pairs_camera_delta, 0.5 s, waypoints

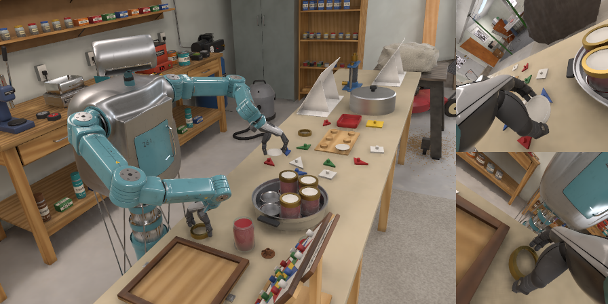R -98 268 1286, 8 89 44, -72 -25 65, 81, tips 15 -1 124, 24 94 125, 6 95 126. L 196 -6 1539, 8 89 44, -98 16 -15, 63, tips 15 -8 124, 24 -86 125, 7 -85 125. Base. Camera 818, -8 -89 -44

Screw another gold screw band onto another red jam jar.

R: position x=+1 y=+5 z=+2 grip=-15 thumb thumb_x=+0 thumb_y=+6 thumb_z=+0 index index_x=+0 index_y=-7 index_z=+0 middle middle_x=+1 middle_y=-8 middle_z=+0 | L: position x=+0 y=+0 z=+0 grip=-3 thumb thumb_x=+0 thumb_y=-2 thumb_z=+0 index index_x=-1 index_y=+0 index_z=+0 middle middle_x=+0 middle_y=+1 middle_z=+0
